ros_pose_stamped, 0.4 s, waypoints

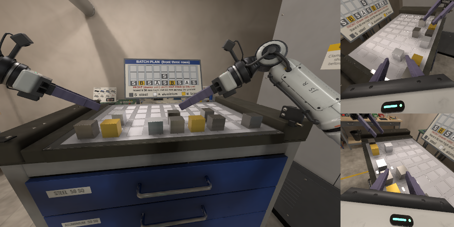R 581 -44 344, 31 77 -56, 93 -38 0, 60. L 554 287 344, 58 -58 -57, -71 -71 0, 60. Base. Head 2 19. Camera 163 3 448, 95 3 -33, 3 -100 0
right_pose: {position: {x: 0.5806, y: -0.0444, z: 0.3437}, orientation: {x: -0.732, y: -0.493, z: -0.390, w: 0.262}}
right_gripper: {position: 0.0602}
left_pose: {position: {x: 0.5538, y: 0.2875, z: 0.3443}, orientation: {x: 0.819, y: -0.339, z: 0.428, w: 0.178}}
left_gripper: {position: 0.0603}
base: {forward: 0.0000, left: 0.0000, turn_left: 0.000}
head: {pan: 0.028, tilt: 0.331}

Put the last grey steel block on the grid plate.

right_pose: {position: {x: 0.6089, y: -0.0888, z: 0.3363}, orientation: {x: -0.825, y: -0.317, z: -0.436, w: 0.171}}
left_pose: {position: {x: 0.5536, y: 0.2877, z: 0.3444}, orientation: {x: 0.819, y: -0.339, z: 0.428, w: 0.177}}
head: {pan: 0.026, tilt: 0.332}
